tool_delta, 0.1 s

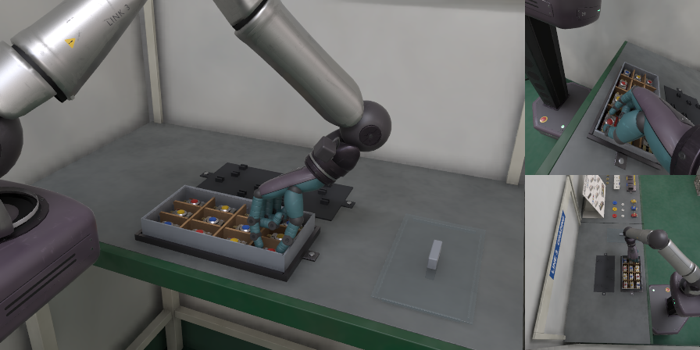R 15 460 706, -15 94 -31, -91 -1 41, 11, tips 15 29 124, 15 66 126, 7 44 74, -10 40 66, -21 39 59. Camera 501, 0 43 90, 100 0 0

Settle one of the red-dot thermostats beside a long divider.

R497500509500500500502t500498501i500500500m500500499r500500499l500500500
